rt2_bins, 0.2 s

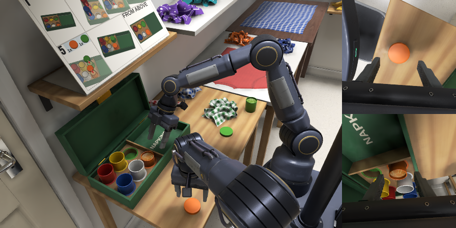R 524 17 115, 14 45 -88, -96 29 0, 59. L 318 142 72, 0 0 -100, 97 26 0, 75. Base. Camera 94 556 802, 42 -65 -64, -87 -49 -8

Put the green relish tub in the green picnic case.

0 116 99 127 128 128 112 100 128 128 128 128 128 128 82 128 128 128
